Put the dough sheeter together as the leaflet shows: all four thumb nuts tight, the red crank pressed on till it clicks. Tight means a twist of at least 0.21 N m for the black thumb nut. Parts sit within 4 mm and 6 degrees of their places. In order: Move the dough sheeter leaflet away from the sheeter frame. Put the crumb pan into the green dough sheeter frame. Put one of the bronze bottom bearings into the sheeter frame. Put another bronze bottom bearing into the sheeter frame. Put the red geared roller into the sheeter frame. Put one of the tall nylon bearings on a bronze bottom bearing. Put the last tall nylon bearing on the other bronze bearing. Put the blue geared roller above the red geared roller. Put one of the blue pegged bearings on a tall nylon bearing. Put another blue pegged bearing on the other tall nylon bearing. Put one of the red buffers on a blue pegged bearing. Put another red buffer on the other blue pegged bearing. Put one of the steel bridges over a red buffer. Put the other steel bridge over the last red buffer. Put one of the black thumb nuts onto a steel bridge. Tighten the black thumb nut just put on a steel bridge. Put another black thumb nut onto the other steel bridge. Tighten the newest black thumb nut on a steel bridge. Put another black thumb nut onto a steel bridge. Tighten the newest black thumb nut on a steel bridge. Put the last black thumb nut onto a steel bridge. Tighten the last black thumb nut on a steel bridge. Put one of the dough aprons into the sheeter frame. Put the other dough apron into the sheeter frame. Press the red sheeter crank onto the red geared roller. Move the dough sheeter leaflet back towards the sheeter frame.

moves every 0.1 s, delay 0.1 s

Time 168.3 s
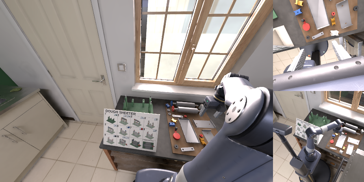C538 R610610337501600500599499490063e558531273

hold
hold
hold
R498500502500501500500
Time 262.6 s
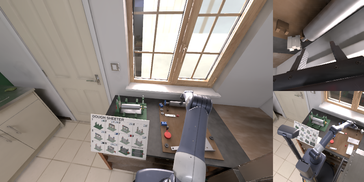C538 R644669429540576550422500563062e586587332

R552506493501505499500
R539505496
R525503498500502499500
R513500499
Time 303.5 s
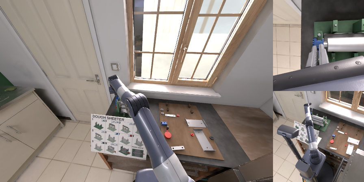C538 R458644420494594534598499519007e505578327

hold
hold
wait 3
R502498499
hold
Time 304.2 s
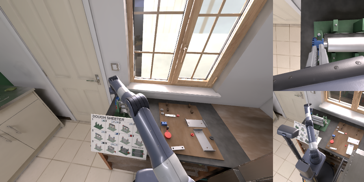C538 R458644420494594534598499519007e505578327

hold
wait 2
R500501499
R500502499
R500503499
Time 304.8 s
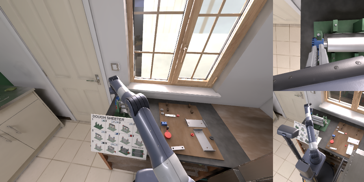C538 R458644420494594534598499519007e505579327

R501503499
R501504499
R501503499
hold
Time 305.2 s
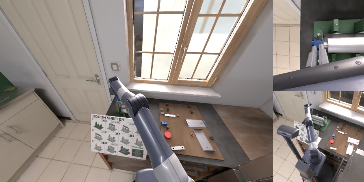C538 R458646420494594534598499519007e505579328

hold
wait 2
R501499498
R501503498
R501508499
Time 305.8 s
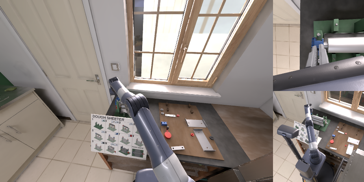C538 R458647420494594535598499519007e505579328

R501514499
R501518499
R501516499
R501511499
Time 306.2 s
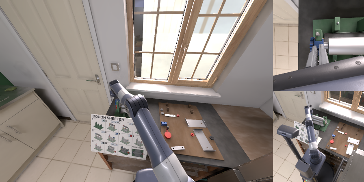C538 R458655420494594534598499519007e504581329

R501505499
R502504498
hold
hold
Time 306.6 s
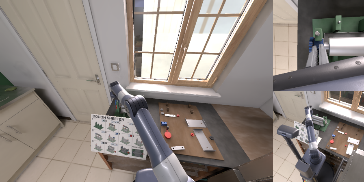C538 R458656420493594535598500519007e504582329

hold
hold
R502499499500500500510
R502499499500500500508
hold
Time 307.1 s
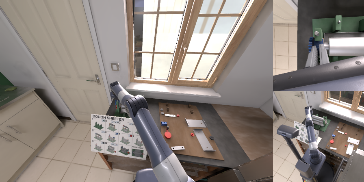C538 R459656420493594534598500519016e504582329

hold
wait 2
R500496499
R500492498
R501482498500500500500
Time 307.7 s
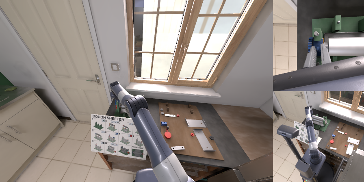C538 R458656420494594534598500519015e504581328

R501470499
R506462500499502500500
R514459501499505501500
R526466502498509502500
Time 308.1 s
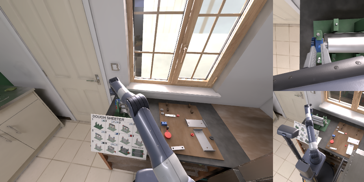C538 R460643420494594534599500517015e506577327

R541479502496514502500
R554492502495519503500
R560500500495522504500
R563506497495524504500
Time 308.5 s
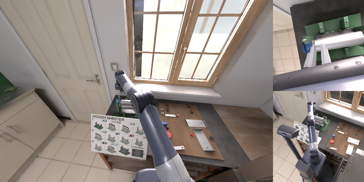C538 R479635422497596529600505494015e516569327

R563510494495524504500
R563512489495524504500
R562513486495525503500
R560514482495525503500
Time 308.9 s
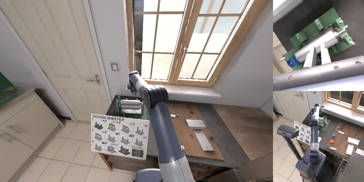C538 R506640419501598522590509458015e529562326

R558516479496525503500
R558518475496525503500
R555519472495525503500
R553521469495525503500
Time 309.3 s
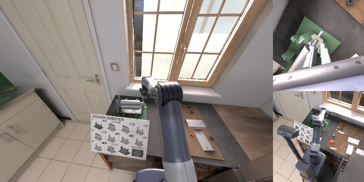C538 R531648409503599515567509427015e540557323

R550522467496525503500
R548523464496525503500
R545525461495526502500
R541526460496525502500
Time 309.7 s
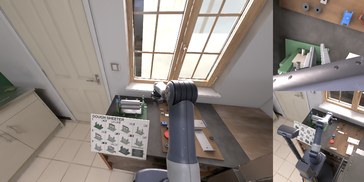C538 R553659395502600507534506406015e549554320

R537528459496524502500
R530529464496520502500
R522532472497515501500
R513530483498510500500
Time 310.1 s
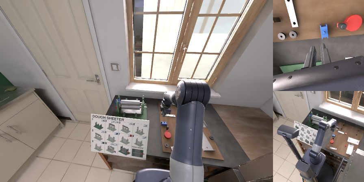C538 R567672379500600501501501400015e557554320

R506523492
R501513497500501500500
R500505498
hold
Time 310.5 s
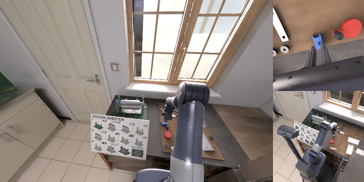C538 R570681376500600500495500400015e559557322

hold
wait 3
R499499500
hold
hold
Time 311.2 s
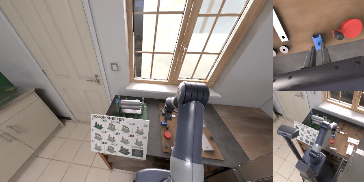C538 R569681376500600500495500400015e559557322

hold
R500499499500500500520
hold
hold
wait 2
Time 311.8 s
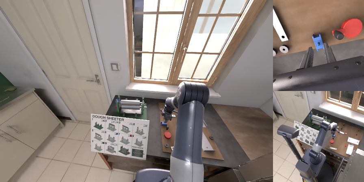C538 R569680376500600500495500400035e559557322

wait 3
R500502499
R501505499
R501510499
R501515499
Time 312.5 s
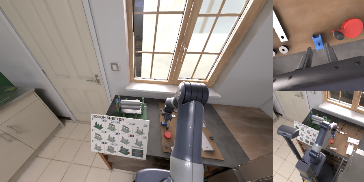C538 R570682376500600500495500400035e559559324

R500518498
R500518499
R500514499
R501509499
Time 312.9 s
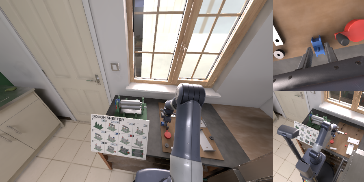C538 R570690376500600500495500400035e560563327

R501504499
R500501499
hold
hold
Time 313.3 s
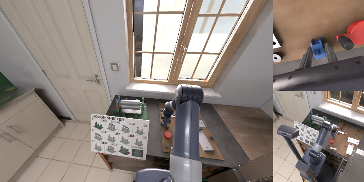C538 R570692376500600500495500400035e560564328

hold
R500500499500500500478
hold
hold
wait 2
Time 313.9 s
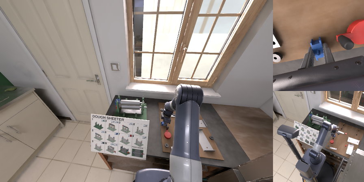C538 R570692376500600500495500400025e560564328

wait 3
R501496499
R501492499
R498484503500498500500
R495474509500494500500
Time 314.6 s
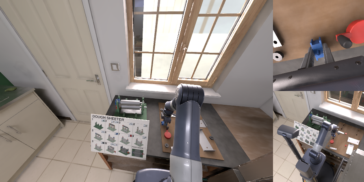C538 R569689376500600500496500400025e559562327

R490465518500487500500
R483461529500479500500
R476460537500472500500
R470461542500467500500
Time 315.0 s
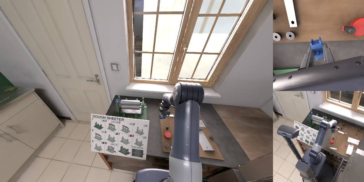C538 R562672388500600500526500403025e554559325

R466462541500465501500
R462462539500464501500
R459460535501463501500
R455459530501462500500
